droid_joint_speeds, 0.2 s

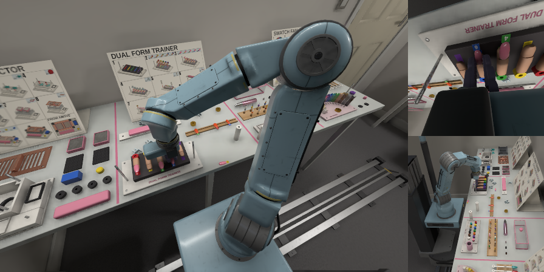R joints 52 28 101 132 -52 69 -129, 328 142 55, 0 -1 -100, 1 100 -1, 12. Torso joints 296. Base. Camera 13 155 502, 61 -26 -75, -38 -92 0

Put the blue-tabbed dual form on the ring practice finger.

[0.03, 0.02, 0.02, 0.01, 0.00, -0.03, 0.02, 0.63, 0.001, 0.000, 0.000, 0.00]
